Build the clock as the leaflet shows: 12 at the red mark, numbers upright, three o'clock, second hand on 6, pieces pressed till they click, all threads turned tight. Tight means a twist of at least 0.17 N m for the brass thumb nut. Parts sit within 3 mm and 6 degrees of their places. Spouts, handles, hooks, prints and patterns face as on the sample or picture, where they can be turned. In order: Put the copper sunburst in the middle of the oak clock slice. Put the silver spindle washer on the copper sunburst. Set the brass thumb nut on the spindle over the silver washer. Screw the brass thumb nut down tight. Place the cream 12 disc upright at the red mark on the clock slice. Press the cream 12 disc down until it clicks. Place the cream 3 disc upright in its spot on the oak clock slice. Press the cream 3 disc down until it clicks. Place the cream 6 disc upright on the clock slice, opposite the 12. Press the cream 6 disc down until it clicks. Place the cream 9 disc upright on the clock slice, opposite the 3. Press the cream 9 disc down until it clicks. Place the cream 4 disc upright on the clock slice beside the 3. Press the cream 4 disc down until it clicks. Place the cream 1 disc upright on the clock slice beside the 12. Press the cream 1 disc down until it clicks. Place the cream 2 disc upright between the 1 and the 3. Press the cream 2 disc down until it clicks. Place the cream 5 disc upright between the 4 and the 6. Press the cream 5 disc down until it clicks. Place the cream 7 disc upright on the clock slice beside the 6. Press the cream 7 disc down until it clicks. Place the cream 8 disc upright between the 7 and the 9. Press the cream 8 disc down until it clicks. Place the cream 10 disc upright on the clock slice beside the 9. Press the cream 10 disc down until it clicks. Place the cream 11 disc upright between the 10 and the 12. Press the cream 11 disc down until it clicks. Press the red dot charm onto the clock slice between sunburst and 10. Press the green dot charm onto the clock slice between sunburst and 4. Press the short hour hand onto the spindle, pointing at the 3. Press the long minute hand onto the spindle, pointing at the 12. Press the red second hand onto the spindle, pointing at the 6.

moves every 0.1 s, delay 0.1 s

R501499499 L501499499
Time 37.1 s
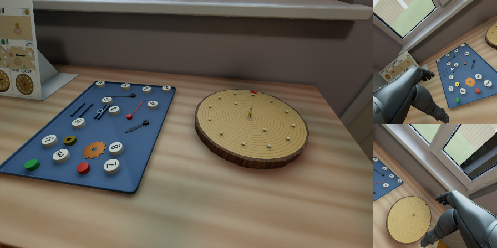C543 R538502320500600500500500600096t515488623i521606624m504606625r487607622l472604602e589502258 L417521298501600500501500400096t515512623i521394624m504394625r487393622l472396602e372525236 E500519

E510495
E534483
E568466
E600449
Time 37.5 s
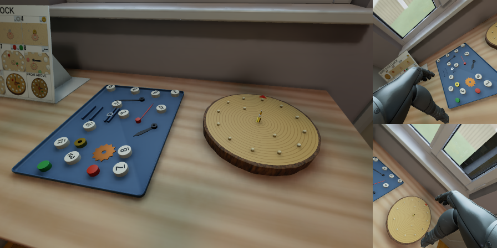C540 R544503317500600500506500600096t515488623i521606624m504606625r487607622l472604602e591502252 L422522303501600500494500400096t515512623i521394624m504394625r487393622l472396602e373525244 E505517

E622438
E628434
E617440
E591454
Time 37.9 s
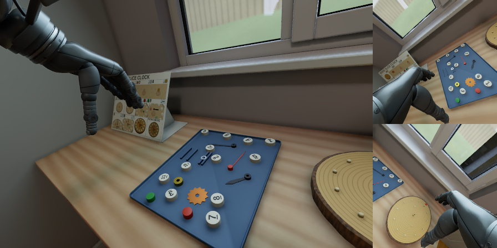C522 R579510285500600500551500586096t515488623i521606624m504606625r487607622l472604602e591509207 L464528329500600499450500414096t515512623i521394624m504394625r487393622l472396602e394532298 E533503

E555472
hold
hold
hold
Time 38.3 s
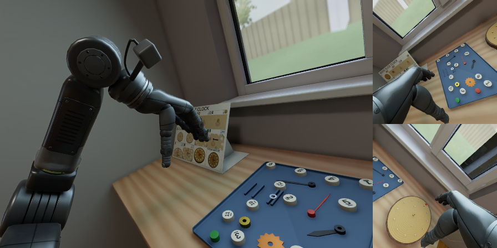C511 R589514265500600500570500571096t515488623i521606624m504606625r487607622l472604602e582513185 L488532335500600499430500428096t515512623i521394624m504394625r487393622l472396602e413536322 E548495

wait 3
R499498498 L499497498
R498491496e500496501 L498491497501500500500e506499503
R497481495501500499500e498489501 L498481496501500499500e510495505
R496472495e495481501 L498473495e511488504
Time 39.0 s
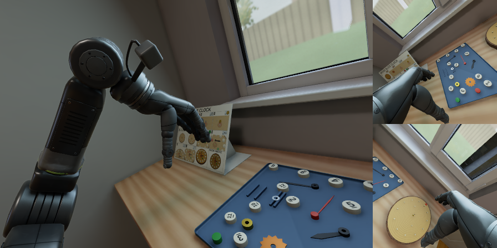C511 R590514264500600500571500571096t515488623i521606624m504606625r487607622l472604602e582513185 L489532335500600500430500429096t515512623i521394624m504394625r487393622l472396602e414537323 E548495

R497470496e493477502 L498470496e512484502
R499471498501500500500e493475502 L499471498501500500500e511482500
R501476499e494477501 L501475499e508482499
R502481500500500500500e495479500 L501479500e505483498
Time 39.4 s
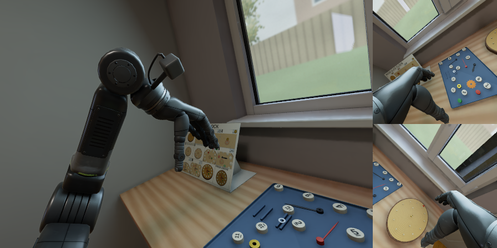C508 R596515269501600501572498570096t515488623i521606624m504606625r487607622l472604602e586518191 L496534341502600501429502430096t515512623i521394624m504394625r487393622l472396602e427544332 E548495

R502480500e494478500 L501479500e505483498
R501480500e494478500 L501479500e506484497
R501481500e494479501 L502481500499500500500e508485498
R503486501499500501500e496483501 L503485500499500501500e509489498
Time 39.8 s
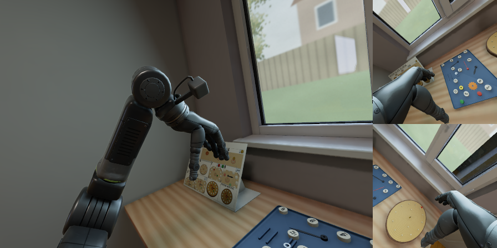C505 R603520275501600501572499569096t515488623i521606624m504606625r487607622l472604602e589522197 L505539349501600501428502431096t515512623i521394624m504394625r487393622l472396602e437551339 E548495

R504494502e499488501 L503493501e505494499
R503500501 Le504500500
L501501500
hold
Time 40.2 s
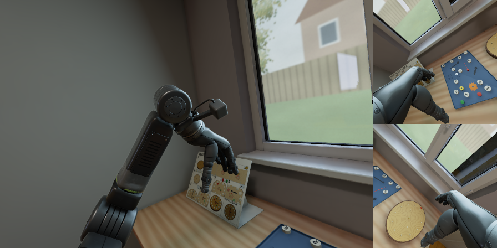C503 R610527280500600500573500569096t515488623i521606624m504606625r487607622l472604602e594527201 L512545354501600500427500431096t515512623i521394624m504394625r487393622l472396602e445557344 E548495

L499496498500500500500
hold
E498502
E482514
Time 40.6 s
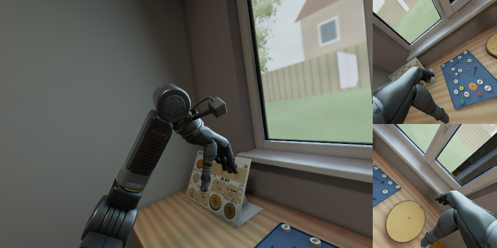C503 R609526280500600500573500569096t515488623i521606624m504606625r487607622l472604602e593526200 L511545354500600499427500431096t515512623i521394624m504394625r487393622l472396602e445557343 E548495

R500499499 E453536
E418562
E389584
E376594
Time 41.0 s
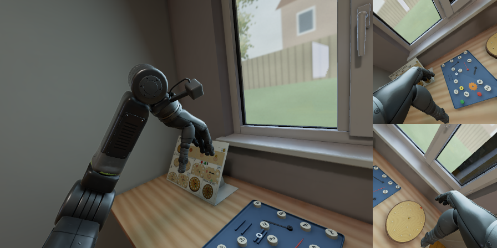C514 R597522302500600500556500583096t515488623i521606624m504606625r487607622l472604602e598522221 L485541353500600499444500417096t515512623i521394624m504394625r487393622l472396602e422553328 E535505

E379592
E400576
E434550
hold
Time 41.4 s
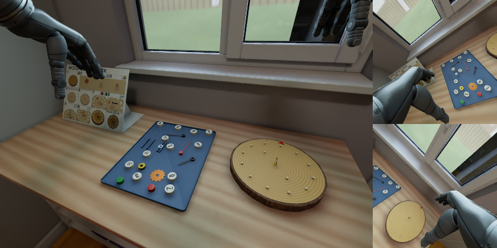C536 R556514337500600500516500599096t515488623i521606624m504606625r487607622l472604602e591514264 L433532335500600500485500401096t515512623i521394624m504394625r487393622l472396602e387544286 E510524

hold
hold
hold
hold
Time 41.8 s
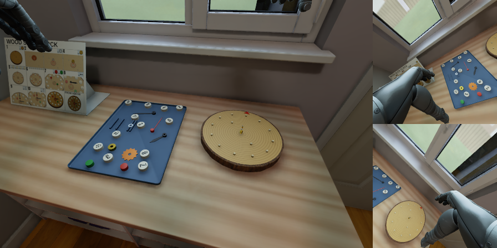C541 R543512343500600500504500600096t515488623i521606624m504606625r487607622l472604602e587512275 L421530327500600500496500400096t515512623i521394624m504394625r487393622l472396602e381542273 E503529

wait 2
Li499500500m500504500
Li498500500m500524497r500516501l500505502
Li496500500m501551480r500543492l502529507
Li495500500m502555456r502562465l506558491
Lm502535456r503549448l507559463
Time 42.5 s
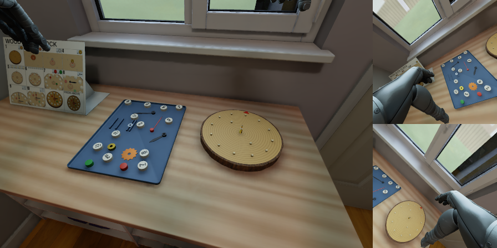C541 R543512343500600500504500600096t515488623i521606624m504606625r487607622l472604602e586512275 L421530327501600500496500400083t515512623i518395624m505433615r487424619l473414608e381542273 E503529

Lm501513473l505534455
Lr501504480l501508466
Lm500501495r500500495l500500489
Lt500499500i500502500r500499495l500499495
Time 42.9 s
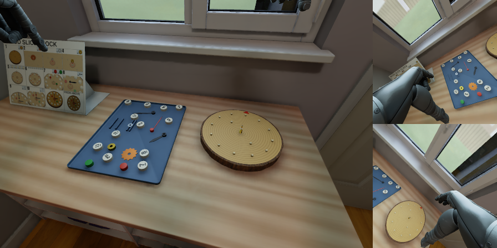C541 R543512343500600500504500600096t515488623i521606624m504606625r487607622l472604602e586512275 L421530327500600500496500400071t515512623i515396624m506456578r490461571l479462565e381542273 E503529

R501499498 L502499500500501500500t500493501i500507501e498498497
R503500496 L504499501500502500500t500488501i500512500e499498498
R507501490 L510501503501506500500t500486500i500508499e499497498
R512503484 L518506506501512501500t500487495e500497499
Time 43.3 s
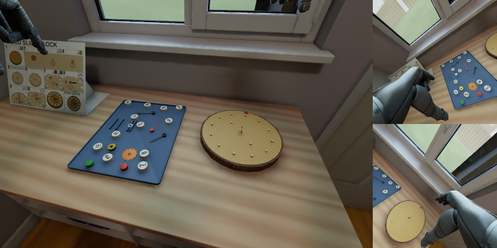C541 R543512343500600500504500600096t515488623i521606624m504606625r487607622l472604602e587512275 L421531328501600500495500400060t515506624i515405627m506457574r490460566l478461560e381542273 E503529

R519504475 L526515510500518501500t500488488i500506490e500503501
R526506465e536506477 L533526513500522500500t500495493i500505492e501510506
R533510455e544509468 L534541514500523500500t500497494i500504492
R538510447e547510460 L532549513500522499500t500498497i500502497
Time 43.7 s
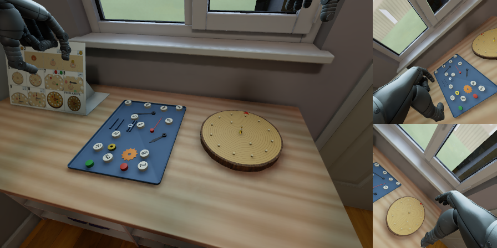C541 R550514334500600500504500600096t515488623i521606624m504606625r487607622l472604602e598514270 L431537332500600500472499404039t516490615i515416619m506457574r490460566l478461560e381543274 E503529

R541512443e546515456 L526558510500518499500t500493496i500506499m500500499r500500499l501500499
R542512441e543519454 L521562508500514499500t500498498i500502498m501500500r499500500l501500500
R541512440 L516563506501511500500t500495498i500504499m500500499r500500499l500500499e495535496
R542512440 L512565505501509500500t500492498i501508499m500500497r500500497l500500497
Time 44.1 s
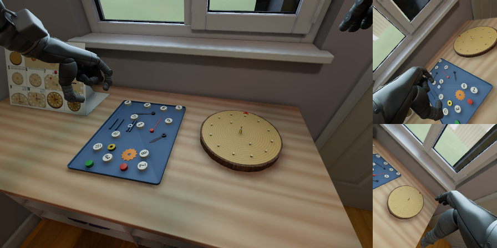C541 R568521309500600501504499600096t515488623i521606624m504606625r487607622l472604602e620523248 L443564338500600499446500416032t516486612i516420615m507457574r490460566l479461559e379559274 E503529

R541513442 L509565503500506500500t500490498i501510499
R541512443 L506565502500504500500t500494499i501507499m500500497r500500497
R535510450 L504559501500503499500t500509501i499492498m500500503r500500502l500500502
R530507457e513523464 L502552500r500500502l500500502
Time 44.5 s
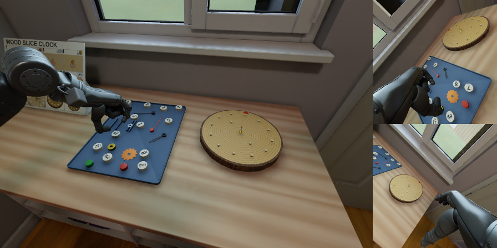C541 R583525288500600501504499600096t515488623i521606624m504606625r487607622l472604602e629533235 L446587339500600500440499420019t516477610i517429614m506456571r490460563l479461557e378568271 E503529

R523505467e509516465 L501542500500501500500
R517504476500500500500e505511473 L500531500r500500502l500500501
R509503486e503508485 L499520500
R503502494 L499511500
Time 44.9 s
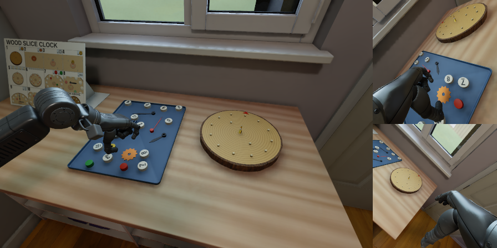C541 R594529275500600501504499600096t515488623i521606624m504606625r487607622l472604602e633541222 L447606340500600499438499422035t516487611i515419613m506456574r490460565l478461559e377575269 E503529

hold
L500500499t499500500
R500498499 L500499499
hold
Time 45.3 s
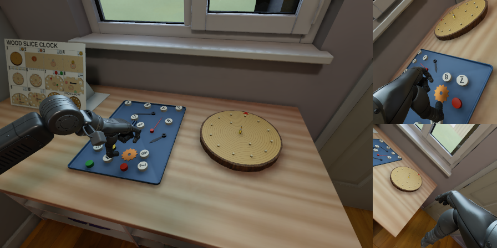C541 R595530273500600500504500600096t515488623i521606624m504606625r487607622l472604602e634542220 L447610340500600500438500422035t515488611i515419613m506456574r490460566l478461559e377576268 E503529

hold
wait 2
R498498499 L499498499
hold
hold
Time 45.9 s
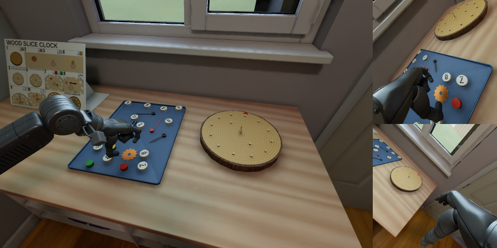C541 R595529273500600500504500600096t515488623i521606624m504606625r487607622l472604602e633542220 L446609340500600500438500421035t515488611i515419613m506456574r490460566l478461559e377576268 E503529

hold
L499500500501500500500
L499503501
L499509501
L499515501
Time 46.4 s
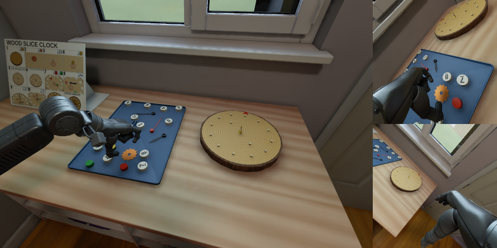C541 R595529273500600500504500600096t515488623i521606624m504606625r487607622l472604602e633542221 L446610340500600500438500422035t515488611i515419613m506456574r490460566l478461559e376576268 E503529

L499518501
L500517500
L500512499
L500505499
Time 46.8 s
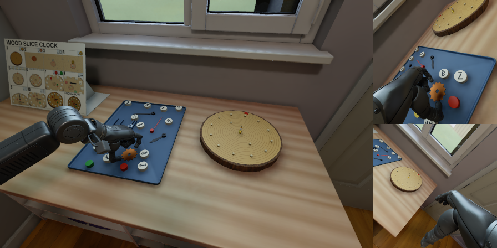C541 R595529273500600500504500600096t515488623i521606624m504606625r487607622l472604602e633542220 L446618341500600500438500422035t515488611i515419613m506456574r490460566l478461559e377579267 E503529

L499501499
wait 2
L499501499
L499502499t501497496i500503496
L499505499t501495495i501505495
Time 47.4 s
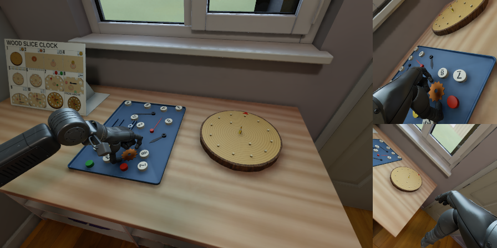C541 R595529273500600501504500600096t515488623i521606624m504606625r487607622l472604602e633542221 L446618341500600501438500422035t515488611i515418612m506456574r490460566l478461559e376580267 E503529

L500506500i501505496
Lt501495499i501505499
L500501499t501495500i501505500
hold
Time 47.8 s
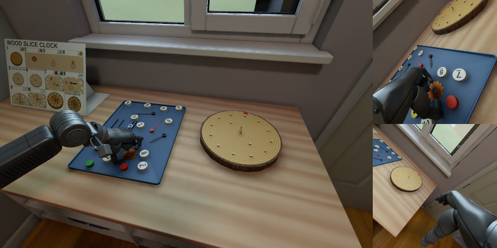C541 R595529273500600501504500600096t515488623i521606624m504606625r487607622l472604602e633542221 L446620341500600501438500421028t516482607i516423608m506456574r490460566l478461559e377580267 E503529

Lt500499500i500502500
Lt500496499i500504499m500500497r500499498l501500499
Lt500495499i500505499r500500497l501499497
Li501506499m500500497
Lm500500497r500500497
Lm500500497r500500497l500500498
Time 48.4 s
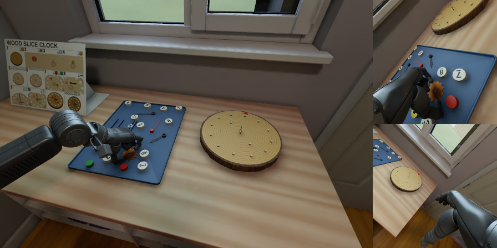C541 R595529273500600500504500600096t515488623i521606624m504606625r487607622l472604602e633542221 L446620341500600501438500421028t516482607i516423607m506456571r490460563l479460556e377580267 E503529

hold
Lm500500497r500500497l500500498
L499500499t501491498i501509498m500500497l500499498
L499499499t501487497i502513496m500500497r500499497l500499498
L500493499t501486497i502514496m500500497l500499498
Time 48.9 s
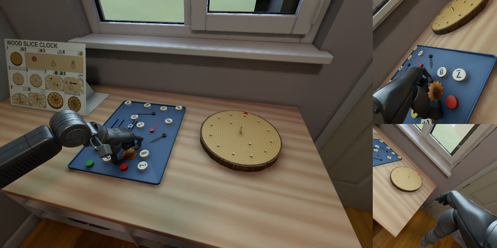C541 R595529273500600500504500600096t515488623i521606624m504606625r487607622l472604602e633542221 L446620341500600501438500421028t516482607i516423607m506456567r490460560l479460554e377580267 E503529

L500483499r500499498l500499498
L508473501t501486496m500499498
L520467503r499499499e510490518
L536467506
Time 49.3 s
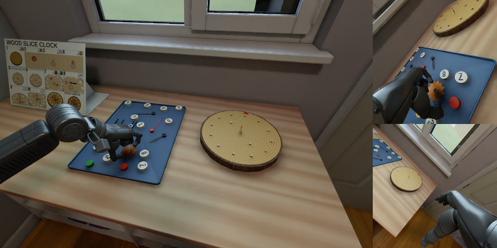C541 R595529273500600500504500600096t515488623i521606624m504606625r487607622l472604602e634542221 L447614341500600500438500421028t516482608i516423608m506456564r490459557l478458552e377578268 E503529

L549471509
L557477510m500500499r500499499
L561481511
L562486511
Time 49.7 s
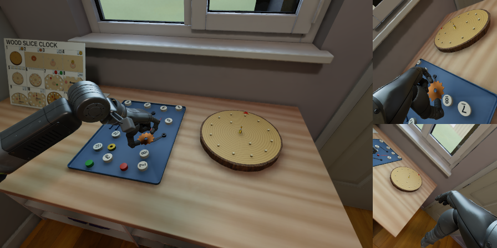C541 R594529273500600500504500600096t515488623i521606624m504606625r487607622l472604602e633542220 L466602345500600500438500422028t517482607i516423608m506455563r490458557l478458551e389576282 E503529

L563489511e551492532
L562491511e552491527
L562492511501501499500e554492523
L563495510e557493519
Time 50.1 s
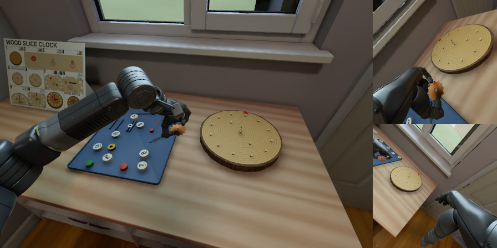C541 R594529273500600500504500600096t515488623i521606624m504606625r487607622l472604602e633542220 L491598350500600500438500422028t517482607i516423608m506455563r490458556l478458551e410573296 E503529

L563496511e559492515
L562497511e561491510
L563499511e564490506
L559501510e561489501
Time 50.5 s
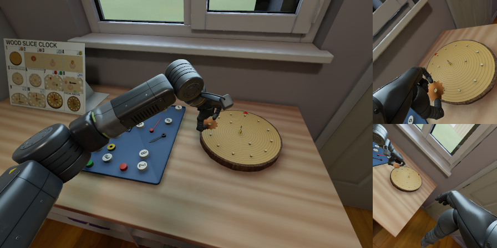C541 R594529273500600500504500600096t515488623i521606624m504606625r487607622l472604602e633542220 L518596355500600500437500422028t517482607i516423608m506455563r490458556l478458551e434569302 E503529

L553504509e555482497
L541507508t499487495r500499499e544479496
L525509506e528486496
L511511503e514495498
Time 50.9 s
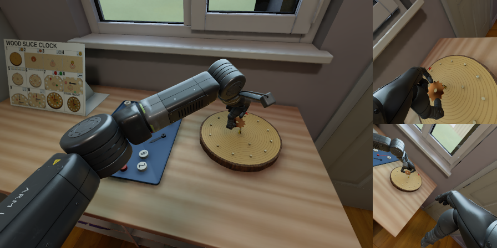C541 R594529273500600501504499600096t515488623i521606624m504606625r487607622l472604602e633541220 L540599359500600500437500422028t517482607i516423608m506455563r490458556l478458551e456562302 E503529

L503507501e505497499
L499503500e502497500
hold
hold
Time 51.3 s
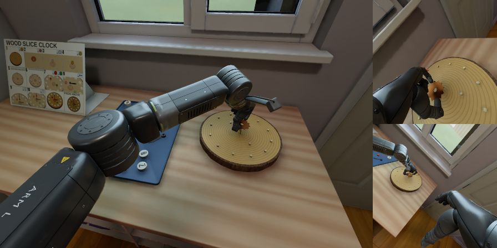C541 R594529273500600500504500600096t515488623i521606624m504606625r487607622l472604602e633541220 L543602360500600500437500422027t517481607i516422609m506455563r490457556l478458551e459561301 E503529

L499499499
hold
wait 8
L498499499
L498500499500500501500e502496500
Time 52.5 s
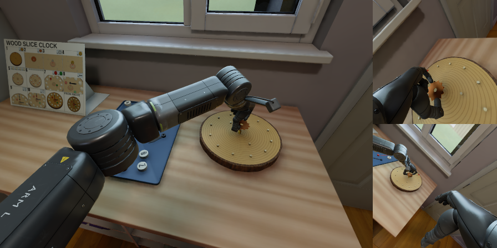C541 R594529273500600500504500600096t515488623i521606624m504606625r487607622l472604602e633541220 L543602360500600500437501422027t517481607i516422609m506455563r490457556l478458551e459561301 E503529

L499502499e503494500
L500503499500500500500e503496500
L499507499e502502500
L498511499t498488496i503515494e501506499
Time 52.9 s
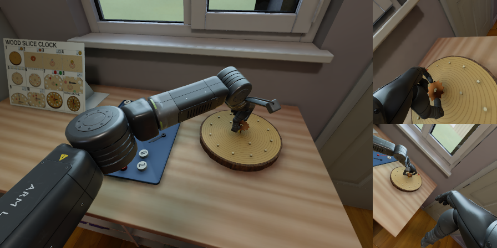C541 R594529273500600500504500600096t515488623i521606624m504606625r487607622l472604602e633541220 L543603360500600500437500422027t517481607i516422609m506455563r490457556l478458551e459559301 E503529

L499510499e502506499
L499506499
hold
hold
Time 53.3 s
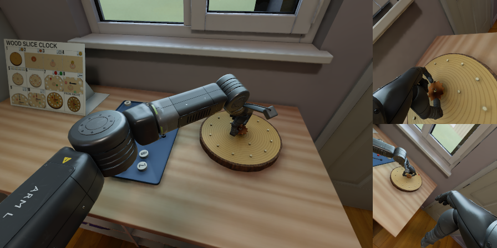C541 R594529273500600500504500600096t515488623i521606624m504606625r487607622l472604602e633541220 L543608360500600500437500422027t515481607i517422609m506455563r490457556l478458551e459561301 E503529

hold
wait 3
L500499499500498500500
L501498499500495500500
L501499499500495500500t502488496
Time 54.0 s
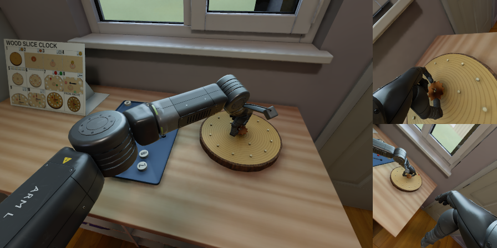C541 R594529273500600500504500600096t515488623i521606624m504606625r487607622l472604602e633541220 L543608360500600500439500421027t514481607i517422608m506455563r490457556l478458551e459561301 E503529

hold
L499501499500499500500
L499502499
L499503499
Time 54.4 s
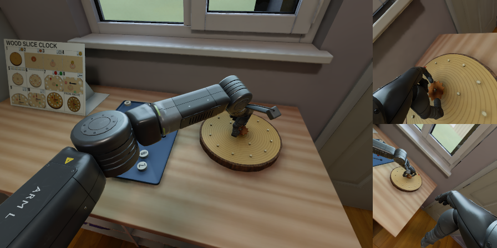C541 R594529273500600500504500600096t515488623i521606624m504606625r487607622l472604602e633541220 L543609360500600500442500419027t516481607i517423608m506455563r490457556l478458551e460561301 E503529

L499503499
L498504499
L499498499
hold
